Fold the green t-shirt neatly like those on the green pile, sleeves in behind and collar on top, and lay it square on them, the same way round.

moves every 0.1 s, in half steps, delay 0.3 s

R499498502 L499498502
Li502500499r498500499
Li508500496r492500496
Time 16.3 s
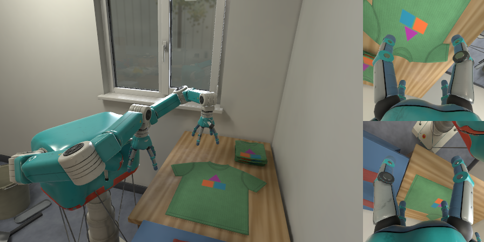C522 R463622441500600500558500582126t500427623i572500623m500572623r428500623e434581376 L534624503500600500443500418126t500573623i573500623m500427623r427500623e504584567

Li514500492r486500492
Li519500488r481500488
Li515500491r485500491
Li511500492r489500492
hold
Li503500497r497500497
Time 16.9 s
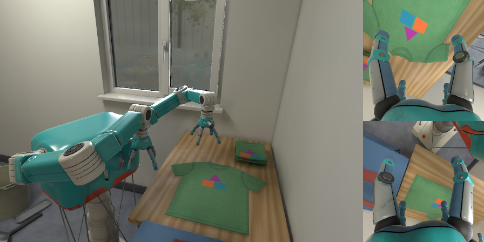C522 R463622441500600500558500582126t500427623i572500623m500572623r428500623e434581376 L534624503500600500443500418126t500573623i588500615m500427623r412500615e504584567

hold
Ri502500499r498500499
Ri509500496r491500496
Ri512500494r488500494
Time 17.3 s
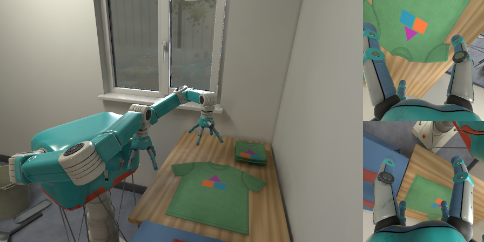C522 R463622441500600500558500582126t500427623i572500623m500572623r428500623e434581376 L534624503500600500443500418126t500573623i596500609m500427623r404500609e504584567

Ri519500488r481500488
Ri515500490r485500490
Ri511500492r489500492
Ri507500495r493500495
hold
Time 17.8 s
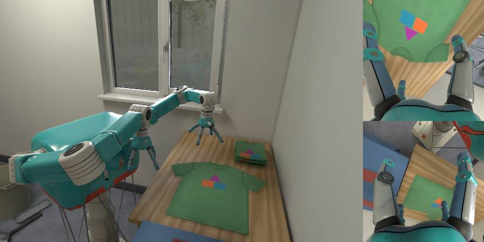C522 R463622441500600500558500582126t500427623i584500618m500572623r416500618e434581376 L534624503500600500443500418126t500573623i596500608m500427623r404500608e504584567

Rt500501500m500499500 Lt500499500m500501500
R497498495500502500500t500509500m500491500 L495498496500498500500t500491500m500509500
R493500486500504500500t500512500m500488500 L490500490500494500500t500488500m500512500
R490502481500506500500t500511500m500489500 L489500485500492500500t500489500m500511500
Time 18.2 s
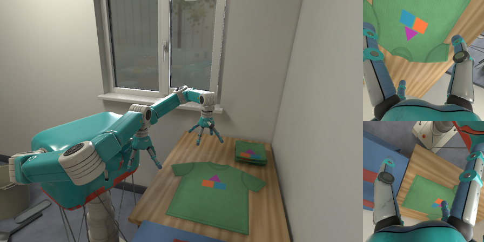C522 R463622441500600500558500582126t500427623i596500609m500572623r404500609e434581376 L534624503500600500443500418126t500573623i596500608m500427623r404500608e504584567

R491502480500508500500t500508499m500490499 L487500484500492500500t500492500m500511500
R491502477500510500500t500506500m500489500 L486502483500492500500t500494500m500511500
R489504475500510500500t500505500m500489500 L486502483500490500500t500495500m500511500
R488504474500510500500t500506500m500488500 L484502479498488499500t500495500m500511500
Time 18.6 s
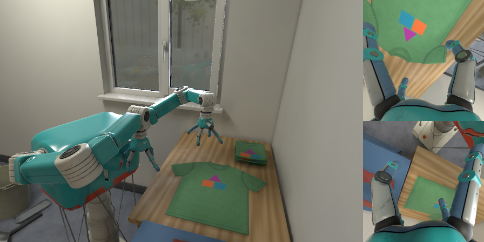C522 R462623438500600500561500580107t500440623i595500610m500560624r405500610e433581373 L532624500500600500446500416107t500560623i596500608m500440623r404500608e504584566

R487504471500510500500t500507500m500489500 L482502478498488499500t500494500m500511500
R486504467500512500500t500508500m500489500 L481504476500486500500t500493500m500511500
R484504463500514500500t500508500m500488500 L479504472500484500500t500492500m500512500
R483506458500514500500t500508500m500488500 L476504467500484500500t500492500m500512500
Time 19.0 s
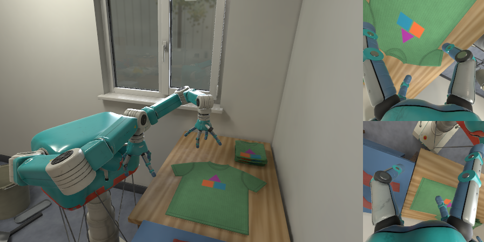C522 R460624432500600500567500575086t500447623i595500610m500547623r405500610e430582368 L529626496500600499453500411088t500553624i596500608m500452624r404500608e506584564

R483508455500516500500t500507500m500495500 L474506466500482500500t500492500m500505500
R480508452499518502500t500511500m500495500 L471508463500480500500t500491500m500505500
R478508448499520502500t500511500 L471508460500478500500t500488500
R477508442500522500500t500506499i500500499m500488497r500500499 L469508456500476500500t500496499i500500501m500508498r500500501
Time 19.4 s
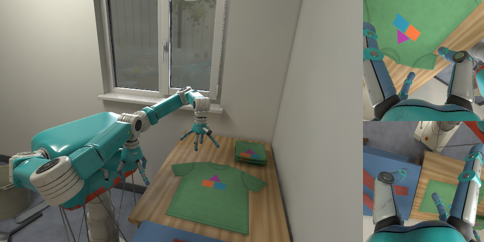C522 R456626422500600501575499566062t500458623i595500610m500533624r405500610e423584358 L524627488500600500466500406063t500543624i596500608m500466624r404500608e510583559

R476510438500522500500t500503500i501500499m500499500r499500499 L466508454500476500500t500489497i498500502m500518494r502500502e515490460
R473510436498522499500t500506499m500493498 L464510452500474500500t500496499i500500501m500505499r500500501
R472512433498524499500t500502500i503500497m500504501r497500497e438506456 L463510451498472499500t500490498i497500503m500509497r503500503
R474512431500526500500e433508458 L461510450498472499500t500501501i501500499m500490503r499500499
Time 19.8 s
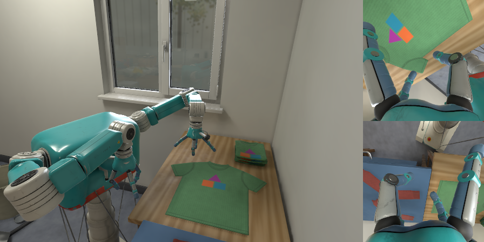C522 R452628411500600501584500554047t500467623i594500611m500527622r406500611e416586351 L518630480500600500481500402050t500534623i596500608m500471623r404500608e513583553

R470512429500526503500i503500497r497500497e431512461 L459512446500472500500
R470512426499526502500i502500498r498500498e428514464 L459512443499470502500
R470512426500526500500e426512470 L459510443499468502500m500496501
R470512426500528500500e422508475 L458512444500468500500
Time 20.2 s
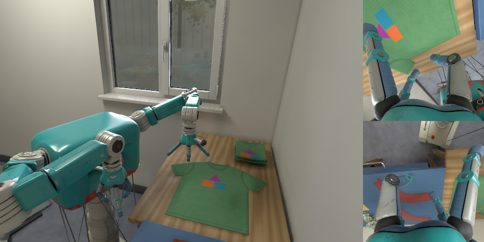C522 R446631395500600500593499537046t500470623i594500611m500529623r406500611e403588341 L510632468501600500502500400038t500528622i595500610m500476622r405500610e516580542

R470514426500528500500i502500498r498500498 L458512444500470500500
R472514425500528500500 L459512443498470499500
R472512425498526499500i502500498r498500498 L461512444498470499500
R470512429497526500500i502500498r498500498 L461510447500470500500
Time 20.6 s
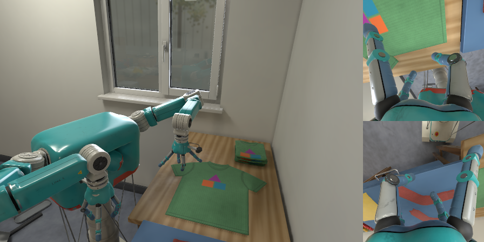C522 R440635378500600501599500517047t500469623i593500611m500530623r407500611e386591334 L501636456500600500526501403047t500530623i594500610m500470623r406500610e518579528

R472512430499526502500i502500498r498500498 L460510448500470500500
R475512433500524500500i504500496r496500496 L461510450500472500500
R475510436500524500500 L463510451498474499500e483492442
R474508440500522500500 L466510454498476499500e482492446
